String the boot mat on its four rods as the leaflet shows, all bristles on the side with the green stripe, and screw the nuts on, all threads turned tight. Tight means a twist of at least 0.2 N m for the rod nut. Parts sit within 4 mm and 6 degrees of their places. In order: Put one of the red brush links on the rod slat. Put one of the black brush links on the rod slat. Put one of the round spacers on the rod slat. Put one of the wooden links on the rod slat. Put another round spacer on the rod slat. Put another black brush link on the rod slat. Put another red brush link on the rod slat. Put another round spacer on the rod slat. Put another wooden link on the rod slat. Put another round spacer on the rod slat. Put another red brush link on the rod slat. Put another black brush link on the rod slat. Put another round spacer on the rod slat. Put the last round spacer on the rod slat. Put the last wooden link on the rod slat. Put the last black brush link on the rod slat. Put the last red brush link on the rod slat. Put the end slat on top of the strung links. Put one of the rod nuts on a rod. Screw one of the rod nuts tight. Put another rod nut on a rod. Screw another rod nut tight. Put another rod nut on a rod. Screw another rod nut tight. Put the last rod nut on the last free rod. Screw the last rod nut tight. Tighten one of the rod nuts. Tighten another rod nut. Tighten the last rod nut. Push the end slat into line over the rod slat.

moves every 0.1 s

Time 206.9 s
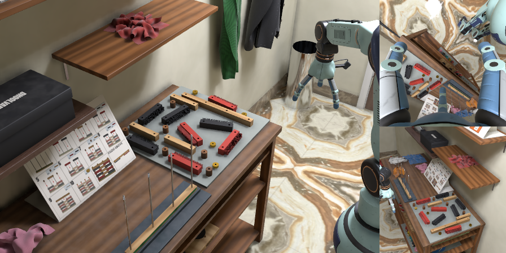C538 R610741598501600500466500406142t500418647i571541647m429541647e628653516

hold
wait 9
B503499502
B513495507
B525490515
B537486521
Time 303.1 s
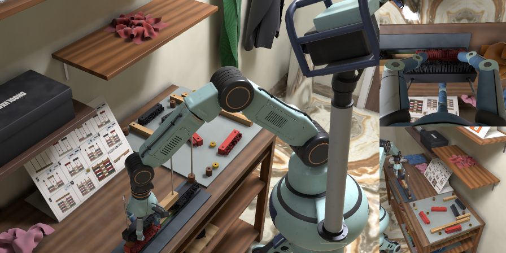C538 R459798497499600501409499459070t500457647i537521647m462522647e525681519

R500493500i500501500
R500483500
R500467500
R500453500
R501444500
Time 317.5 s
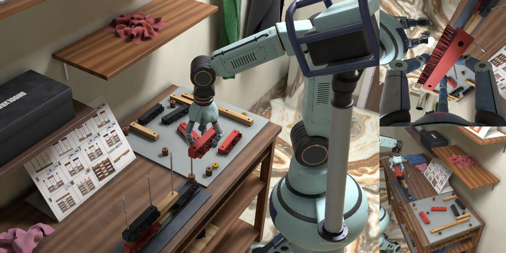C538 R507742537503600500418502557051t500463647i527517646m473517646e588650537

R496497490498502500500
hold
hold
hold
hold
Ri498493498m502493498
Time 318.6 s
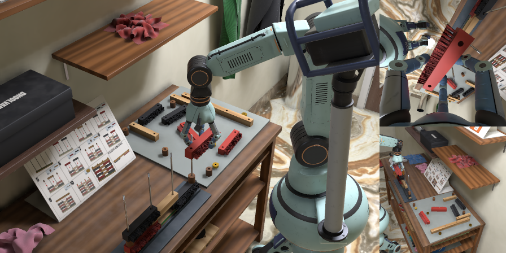C538 R504742537503600498418503558051t500463647i527517646m473517646e586651537

R480502514501500500500
R476503517
R475504518
R477505516
R480506514
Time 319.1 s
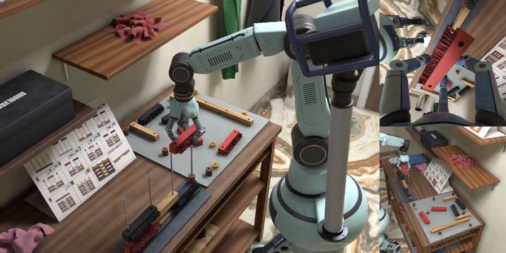C538 R491744546503600499418503558051t500463647i526518646m474518646e573652538

R486508509501500501500
R493508505
R498506502
R500504501
R500502500
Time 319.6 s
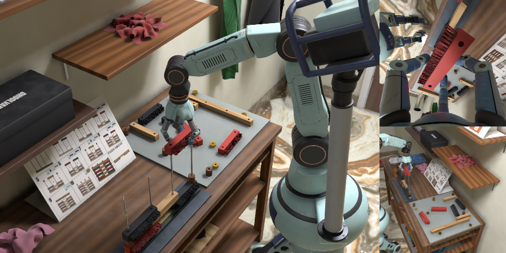C538 R489748548502600499418502558051t500463647i526518646m474518646e568654539

hold
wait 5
R500501500
R500503500
R501504500
R501505500
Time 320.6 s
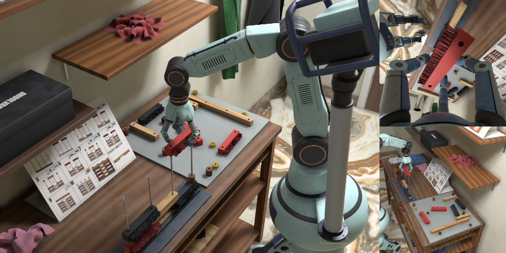C538 R489749548502600499418502558051t500463647i526518646m474518646e568654539

R500505500
R500505500
R500505500
R500505500
R500504500
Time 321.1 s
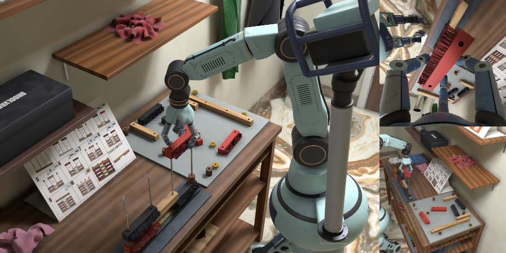C538 R489752548502600499418502558051t500463647i526518646m474518646e567654539

hold
hold
hold
R500505500
R500512500
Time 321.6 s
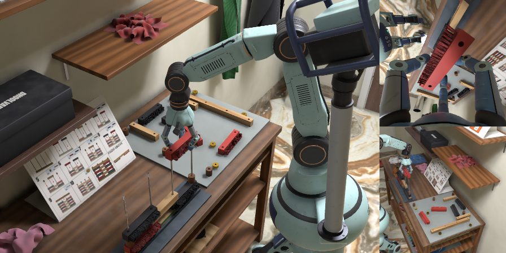C538 R489754548502600499418502558051t500463647i526518646m474518646e566654539

R500523500
R500532500
R499537500
R499539500
R500541500
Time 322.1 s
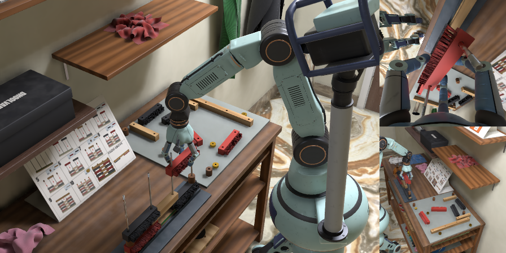C538 R489773548503600499418503558050t500463647i526518646m474518646e557657540

R500541500
R500540500
R500538500
R500532500
R500524500
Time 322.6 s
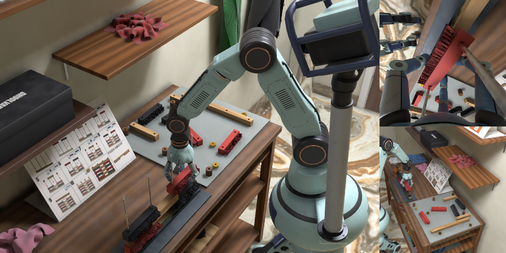C538 R489794548503600499418503558050t500463647i526518646m474518646e544664542

R500515500
R500508500
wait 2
Rt500507499i497496499m503496499
Rt500502500i499499500m501499500
Rt500499500i501501500m499501500
Rt500497500i503502500m497502500
Rt500495500i505502500m495502500
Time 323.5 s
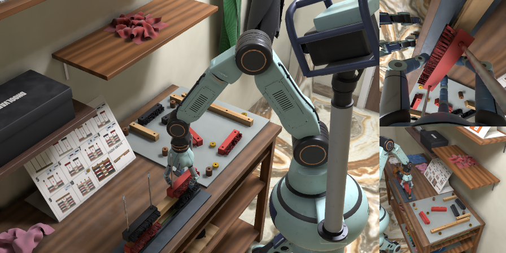C538 R489797548502600499418502558053t500461647i526519646m474519646e541666542

Rt500493499i510504500m489504500
Rt500497500i509502501m491502501
hold
hold
Rt500501500
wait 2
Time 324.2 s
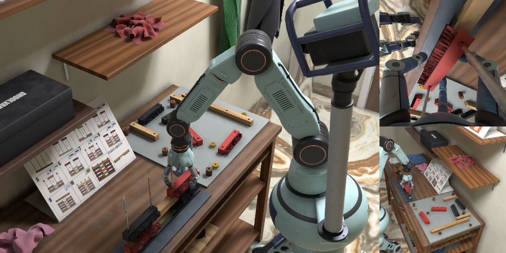C538 R489797548502600499418502558069t500457647i536522647m464522647e541666542

R500493500
R500484500
R500471500
R500458500
R501449500
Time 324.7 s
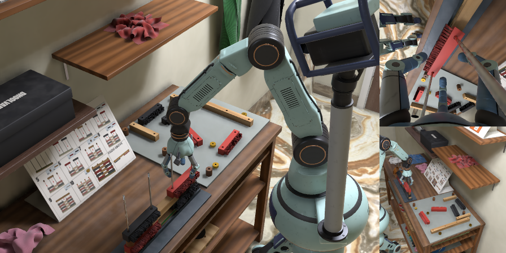C538 R489781548502600499418502558069t500457647i537522647m464522647e550661541

R501443500
R500442500
R499443501
R497450506
R493460513t500506500i495496500m505496500
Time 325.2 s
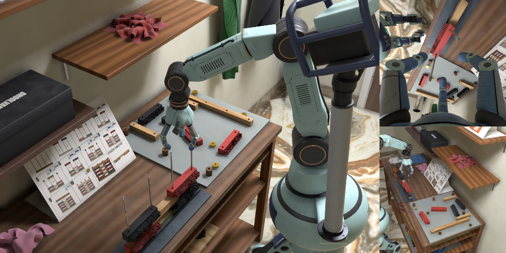C538 R488754549502600499418502558069t500457647i537522647m463522647e566654539

R488480525t500512500i490493500m510493500
R484500536t500513500i489493500m511493500
R481517543t500503499i498499499m502499499
R482528545t500505499i493496498m507496498
R484536544501500501500t500504500i496498500m504498500
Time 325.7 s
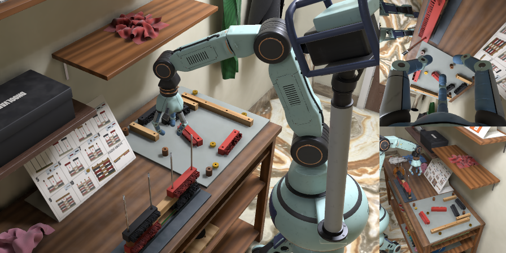C538 R479757570503600499418503558045t500469646i526515646m474515646e555658545

R486540542t500505499i495497499m505497499
R489542541t500506498i493496498m507496498
R491543540501500501500t500501500i499499500m501499500
R492544539t500503500i496498499m504498499
R492545538t500498501i501501501m499501501
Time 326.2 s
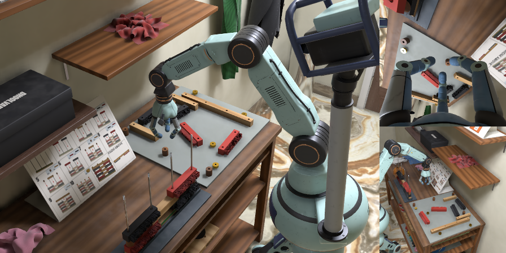C538 R474780593502600499418502558032t500475646i521512645m479512645e540670558

R493545538501500501500i502502501m498502501
R494544538t500498501
R495542535501500502500i502501501m498501501
R496537531
R497526522
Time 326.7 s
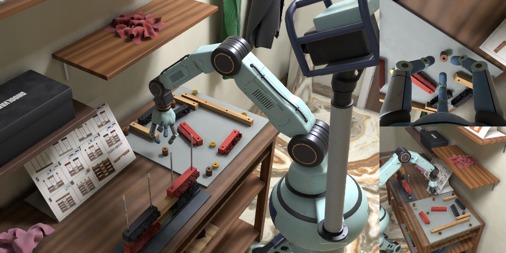C538 R471800610501600499418501558037t500473647i523513647m477513646e529685571

R498516513
R499507505
hold
hold
hold
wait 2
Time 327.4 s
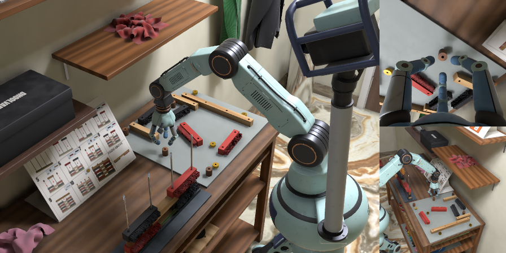C538 R470805614500600500418500558038t500473647i523513647m477513647e527689574

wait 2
R500504500
R500509500
R500515501
R500521501500499500500
R500523501
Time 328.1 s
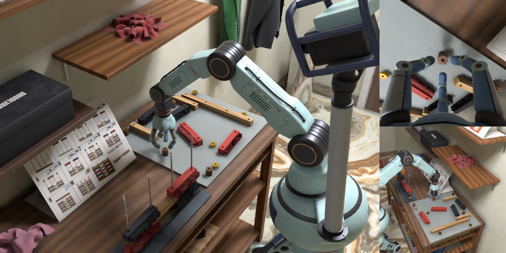C538 R470811614500600500418500557038t500473647i523513647m477513647e525692575

R500520500
R501514500
R501508500
hold
hold
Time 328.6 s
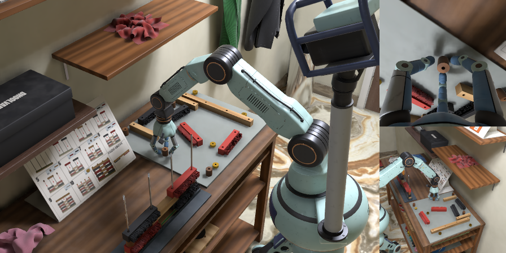C538 R471818614500600500418500557038t500473647i523513647m477513647e523696577

hold
Rt500505500i496498500m504497500
hold
Rt500505500i496497500m504498500
Rt500505500i496497500m505498500
Rt500505500i496497500m505498500
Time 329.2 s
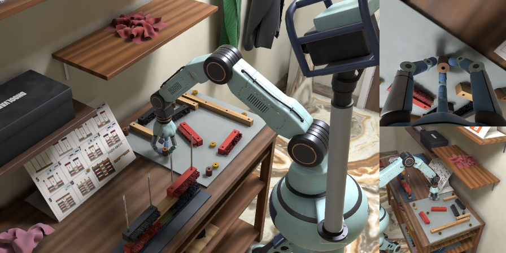C538 R471817614500600500418500557027t500479647i519511647m481511647e523696577

Rt500505500i495498500m505497500
Rt500505500i495498500m505497500
Rt500503499i496498498m504498498
R500501500t500503498i495497497m505497497
hold
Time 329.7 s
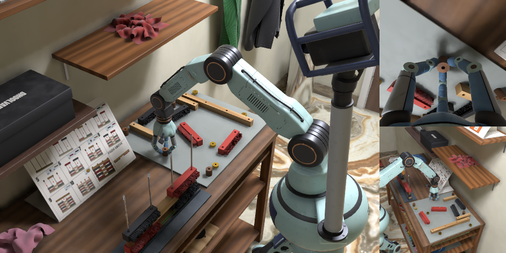C538 R471817614500600500418500557021t500482647i517510647m484510647e523696577

hold
Ri496498498m504498498
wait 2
R500493500
R499484498
R498473492500498500500
R497463484500495500500
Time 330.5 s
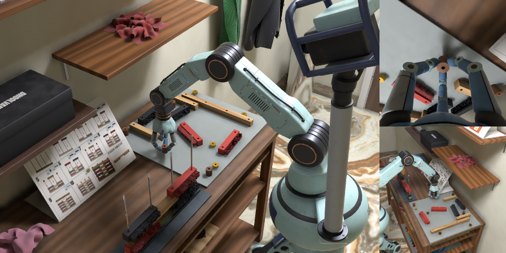C538 R470811612500600500417500556021t500482646i517509647m484510647e525692575

R495458473500492500500
R494459464500489500500
R492463457500488500500
R491466452500487500500
R490469449500487500500
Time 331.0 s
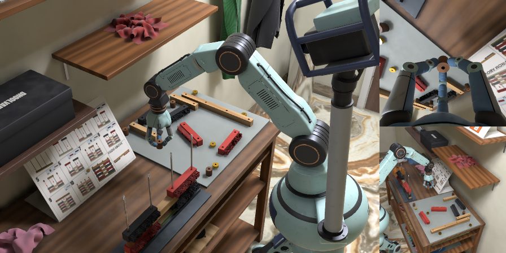C538 R467791595499600501408499540021t500482646i517509647m484510647e532677560

R491472449499487499500
R490473449499487499500
R490473448499487500500
R490473447499487500500
R491474448500488500500
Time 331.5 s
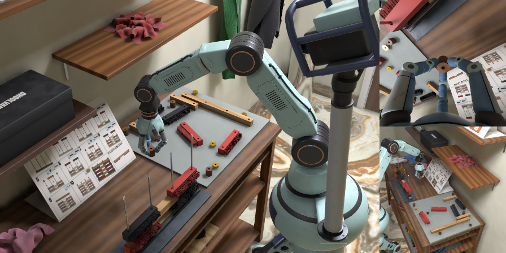C538 R461774563500600500401500514021t500482646i517509647m484510647e536670547

R490474447500487500500
R491475447499487500500
R491474446499487500500
R491473447499487500500
R492473448499487500500
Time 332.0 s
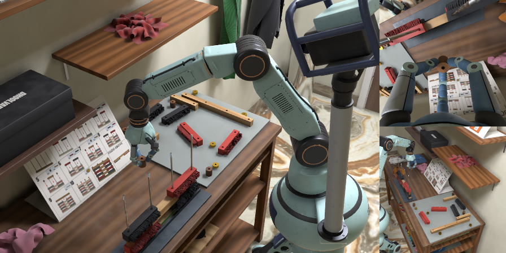C538 R456759533499600500401499489021t500482646i517509647m484510647e539667536

R493474448500488500500
R493474447500487500500
R493474447499487500500
R494476452499488500500
R495479457499490501500
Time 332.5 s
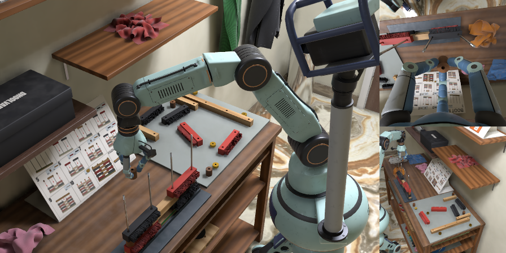C538 R452745505499600500406499465021t500482646i517509647m484510647e537669526

R497486470500493500500
R499491482500495500500
R499496492
R500499498
hold
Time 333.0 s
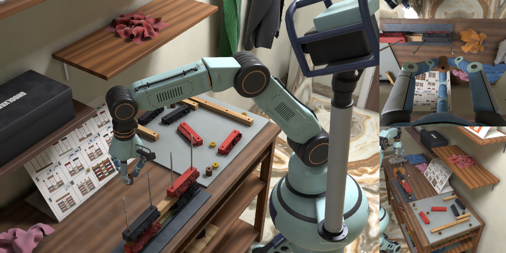C538 R452740495499600500409499458021t500482646i517509647m484510647e535671522

hold
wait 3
R498502497
R495504494
R492506489
R491508487499500499500
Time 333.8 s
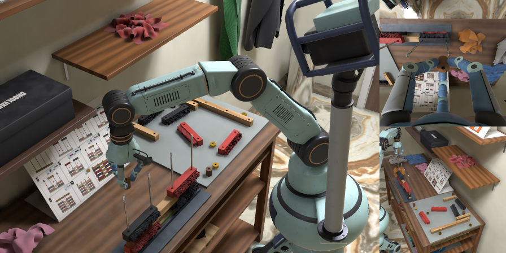C538 R449742492499600500409499458021t500482646i517509647m484510647e533673520

R493511489
R495511494
R498507497
R500505499
hold
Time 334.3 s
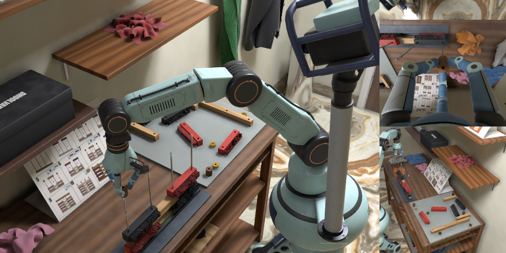C538 R448747489500600499409500458021t500482646i517509647m484510647e530677518

hold
hold
R500501500
R500503500i496497498
R500505500
R500505501
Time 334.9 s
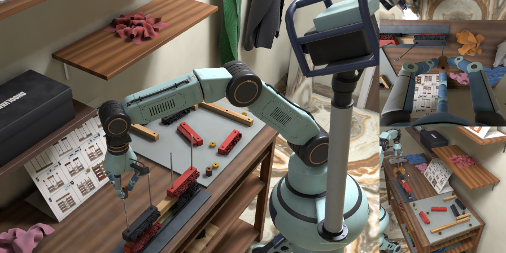C538 R448748489500600499409500458021t500482647i517509646m484510647e530677518

R500505501
R500505500
R500505500
R500505500
R500504500
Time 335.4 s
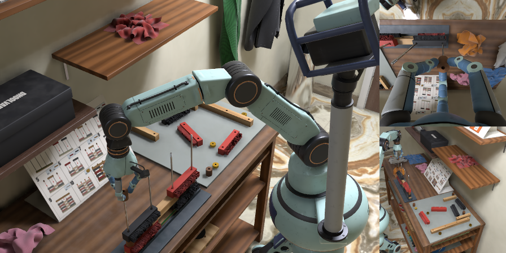C538 R448751489500600499409500458021t500482647i517509646m484510646e530677518

hold
hold
hold
R500504499504500500500
R500509498508500499500
R499517496515500498500
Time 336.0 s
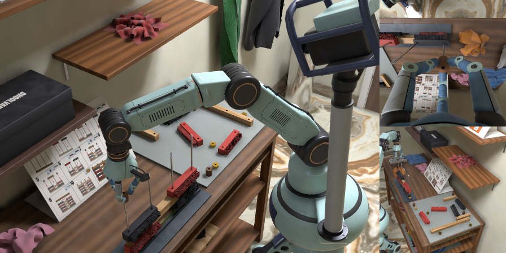C538 R448753489500600505409502458021t500482647i517509646m484510646e528679516

R499523496520500498500
R499527495523500498500
R500528496523501498500
R500533496518501498500
R500537497512500499500
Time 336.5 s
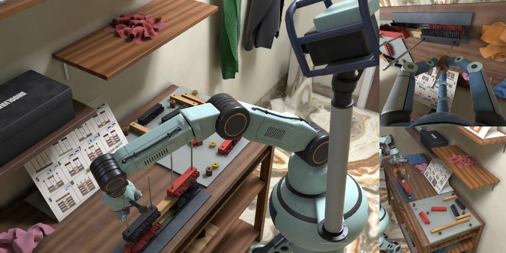C538 R447767488504591542409521463022t500481647i517509646m483509647e520695502

R500539499
R500539500502500500500
R500533500i497498499
R500526500
R500515500
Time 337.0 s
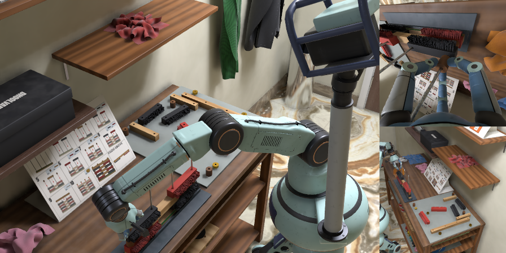C538 R447786488505588547410524464022t500481647i517509646m483509647e517703499

R500507500
R500503500
hold
hold
Rt500502499i499499500m502499499
Rt500501500i499500500m501500500
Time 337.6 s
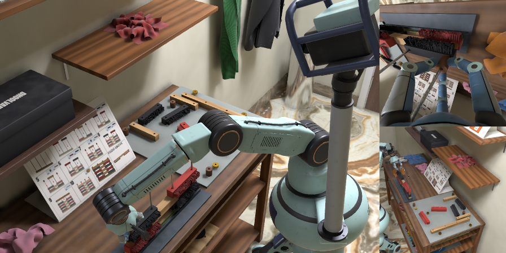C538 R447788488504588547410523464023t500480647i517509646m483509647e516704499

Rt500498500i502501500m498501500
Rt500496500i504502500m497502500
Rt500493499i507504500m494504499
Rm495503500
Rt500497500i503502501m497502500
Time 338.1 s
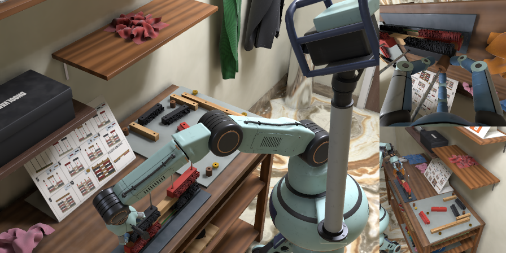C538 R447788488504588547410524464036t500473646i523513646m477513647e516704499

hold
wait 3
R500493500
R500483500
R500469500
R501456500
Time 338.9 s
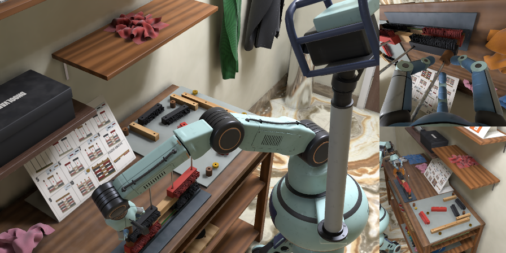C538 R447781488504588547410524464037t500473647i523513647m477513647e518701499

R501446500
R500441501
R500442503500499499500
R500446507499498499500t500495500i504503500m495503500
R500459518499496498500t500493500i506504500m494504500
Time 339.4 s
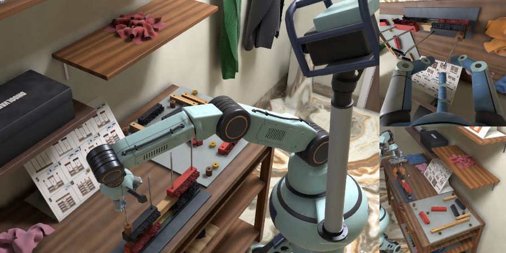C538 R447753489504589546410524463037t500473647i523513647m477513647e522693502

R499474532498493497500m494504500
R498491546497489496500
R498506554496486495500
R498516557496485495500
R498521557496485495500
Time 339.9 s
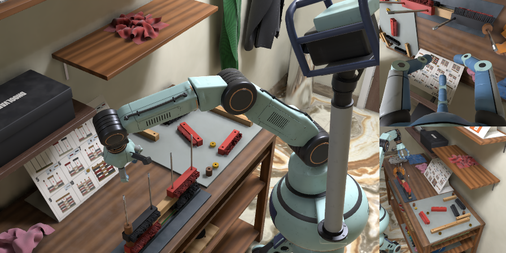C538 R446747514502591541423527443051t500467647i529517647m470517647e527680517

R499525554496485495500
R499528553496485496500
R499530552496485496500
R500531551496485496500
R500534551496485496500
